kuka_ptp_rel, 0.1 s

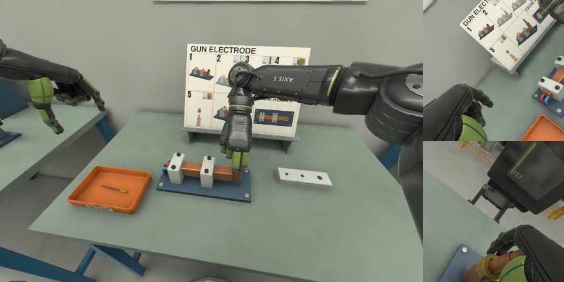R joints 112 6 -113 69 -31 101 57, 415 -18 967, 0 0 -100, -100 3 -1, 32, tips 16 24 124, 23 71 125, 6 70 125, -10 43 56, -22 41 51. L joints 118 82 -70 117 103 -95 22, 354 341 1122, 0 0 -100, -95 30 0, 54, tips 15 1 124, 15 -94 126, 6 -43 74, -10 -41 66, -22 -39 59. Torso joints 333. Base. Head 9 41. Camera 106 15 1309, 74 11 -66, 15 -99 0

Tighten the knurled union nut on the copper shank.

R: PTP_REL {A1 0.64, A2 1.95, A3 -0.49, A4 2.21, A5 1.02, A6 -4.01, A7 4.86}
R: GRIP(16.8)
R: SET_thumb({thumb_x 0.0, thumb_y -1.0, thumb_z 0.0})
L: PTP_REL {A1 -0.03, A2 0.07, A3 -0.01, A4 -0.04, A5 0.01, A6 0.03, A7 -0.10}
L: GRIP(54.1)
